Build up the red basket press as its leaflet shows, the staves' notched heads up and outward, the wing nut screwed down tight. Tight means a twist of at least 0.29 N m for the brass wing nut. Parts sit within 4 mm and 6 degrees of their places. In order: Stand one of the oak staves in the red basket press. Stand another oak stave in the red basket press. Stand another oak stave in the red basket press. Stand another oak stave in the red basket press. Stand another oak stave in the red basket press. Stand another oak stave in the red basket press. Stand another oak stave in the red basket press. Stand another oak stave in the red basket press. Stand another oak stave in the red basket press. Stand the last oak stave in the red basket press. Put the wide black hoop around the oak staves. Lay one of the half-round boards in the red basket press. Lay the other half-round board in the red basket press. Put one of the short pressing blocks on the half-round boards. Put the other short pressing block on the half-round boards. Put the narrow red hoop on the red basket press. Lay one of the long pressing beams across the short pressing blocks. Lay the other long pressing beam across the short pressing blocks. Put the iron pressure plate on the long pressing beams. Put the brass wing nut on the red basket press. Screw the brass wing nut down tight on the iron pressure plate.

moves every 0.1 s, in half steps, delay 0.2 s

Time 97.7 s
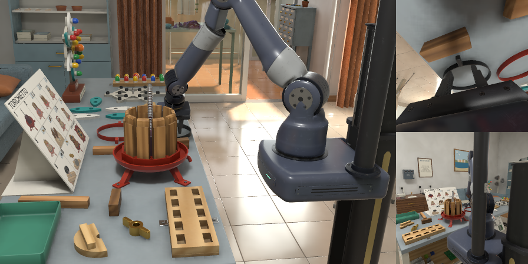C521 R478642616493590543402500482046e519515571

R503528500
R501514498
hold
hold
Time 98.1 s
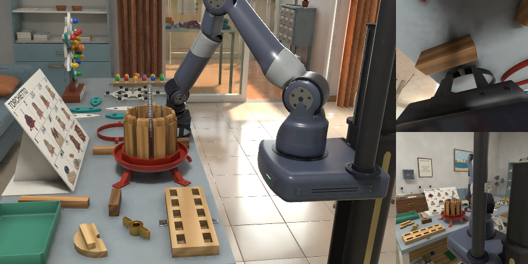C521 R479648615493590543402500482047e516519572

R499500502500498500460
R499500502500498500460
R502500501500500500460
hold
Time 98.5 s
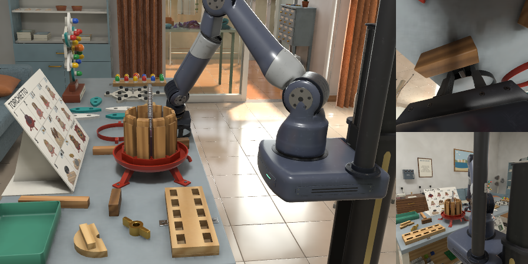C521 R479648615492590542402500482032e516519572

hold
hold
hold
hold
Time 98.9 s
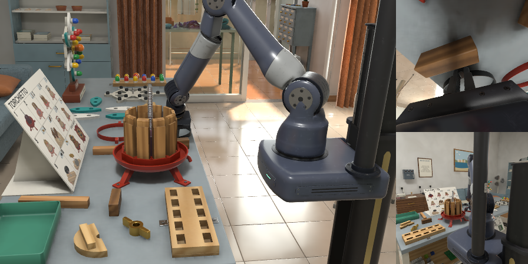C521 R479648615493590542402500482012e516519572

R500496500
R500478500
R500456500
R502434501
R502416501
R500400500
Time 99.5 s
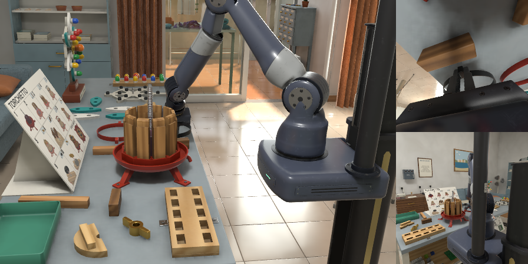C521 R479642615493591542402501482012e521513570

R501388498502502501500
R500380500
R500376500
R501378498
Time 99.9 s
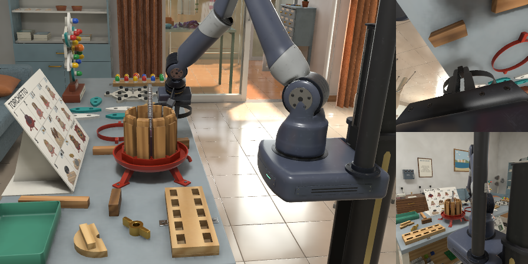C521 R479620615493591542401500483012e535502563

R499376494
R498380483503502500500
R495386468
R494406447502502501500
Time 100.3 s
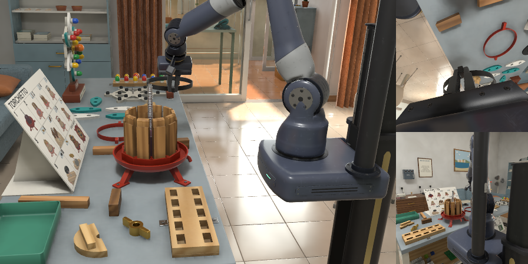C521 R478593614493591542401500483012e548495555

R491426424
R489452404
R487470388
R485486381502502501500
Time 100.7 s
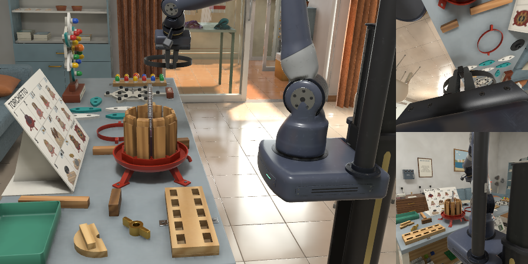C521 R477574601493591542401500484012e556491548

R485496384
R486502382
R486502379
R485504381500502500500
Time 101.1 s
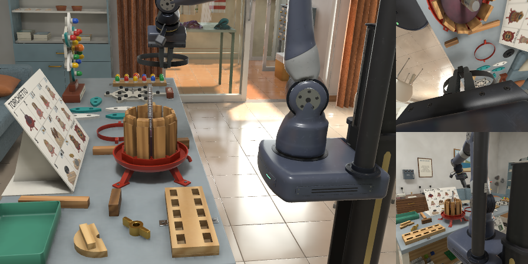C521 R473571575493590542401500485012e557491542

R485512384
R485530386
R487548400502500501500
R490568423
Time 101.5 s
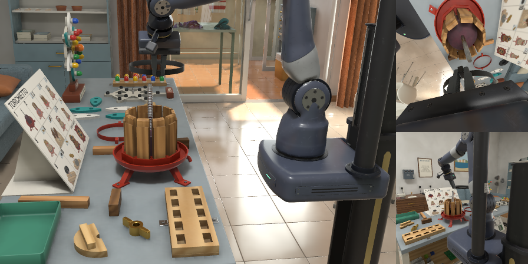C521 R470573548494590542401500486012e551493536

R491580447
R495580471
R498570486
R501554496
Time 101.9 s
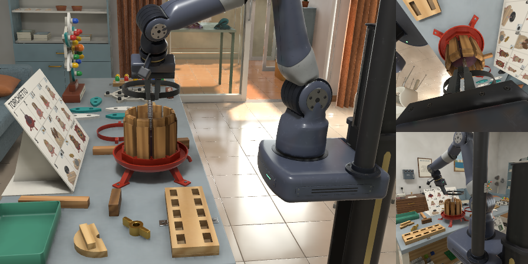C521 R467589533494590542401500487012e542496530

R502536501
R503518502
hold
R502498501503502500500
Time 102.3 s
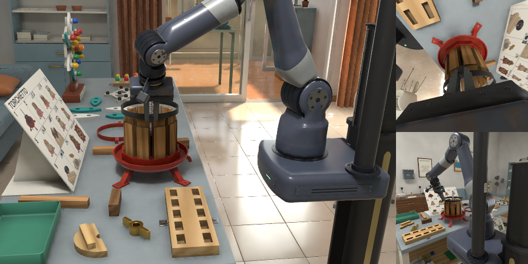C521 R467600532494591542401500486012e537499528

hold
hold
hold
hold
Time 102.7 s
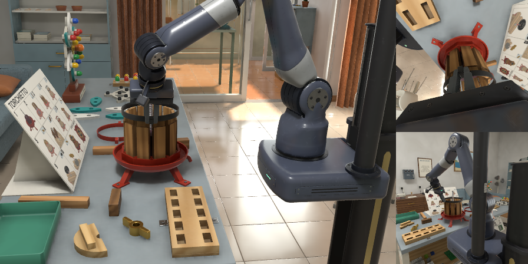C521 R467600532495590543401500487012e537499528

hold
R503496502
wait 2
R500498503
hold
R500500503500500500500
R500502503493500499500
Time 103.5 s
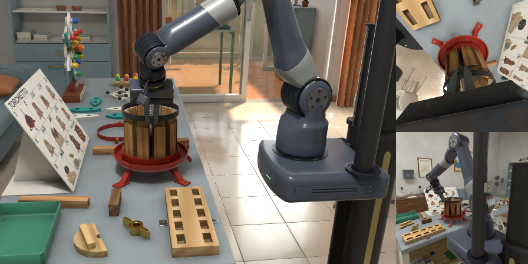C521 R467600532495590543401500487012e537499528

R500504503490500497500
R500504503491500498500
R500506500494500501500
R504508498500500500500
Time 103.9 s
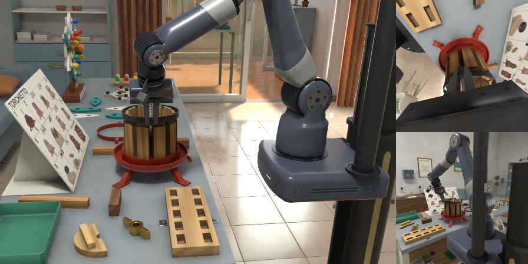C521 R467602532496593536401501487012e537499530

R504512495507500501500
R501516496509500502500
R501520498509500502500
R502526501512500501500
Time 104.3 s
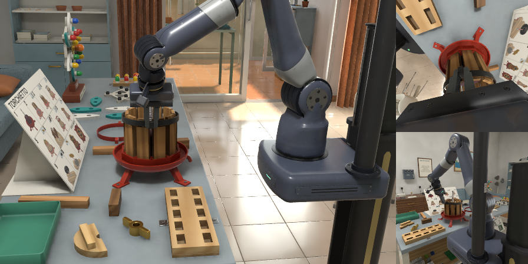C521 R467605531496593538401501487012e535500528

R502536501510500500500
R502546501506500502500
R500554503
R502554501503500500500
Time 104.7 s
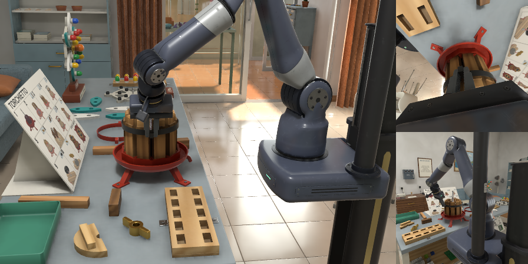C521 R467613531495590543401501487012e530503525

R503552502503500500500
R502544501
R502532501
R502522501
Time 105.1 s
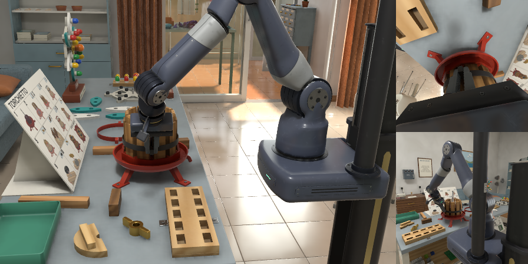C521 R467625531495590543401501487012e523508523

R502512501
R502506501
R502502501
hold
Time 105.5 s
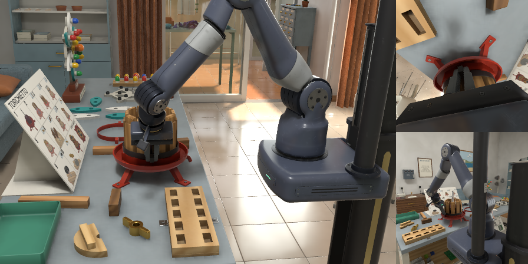C521 R467629531495590544401501487012e521510522

hold
R502502501499500502522
hold
hold
hold
